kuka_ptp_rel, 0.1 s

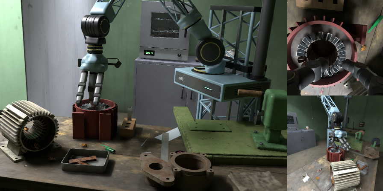R joints 39 38 54 113 -37 46 -24, 668 48 150, 5 8 -100, 52 85 9, 26, tips 0 -25 175, 30 122 159, 0 24 178, -30 124 158. Torso joints 475. Camera 1069 1130 505, -48 -83 -28, -87 49 5

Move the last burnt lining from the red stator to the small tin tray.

PTP_REL {A1 -3.03, A2 -0.49, A3 -3.12, A4 -1.46, A5 1.28, A6 1.81, A7 7.17}
GRIP(26.2)
